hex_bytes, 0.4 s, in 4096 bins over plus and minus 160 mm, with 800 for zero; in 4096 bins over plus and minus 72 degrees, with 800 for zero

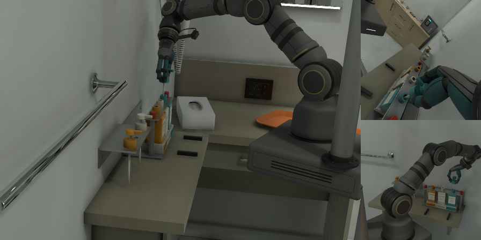R -27 372 1604, 0 100 0, -27 0 -96, 25, tips 13 19 104, 18 56 105, 3 57 105. Base. Camera 571, 2 30 95, 100 -5 0

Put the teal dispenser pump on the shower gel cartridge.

8057FE9537FB804708E058008008007FC7F67F3800800800800800800
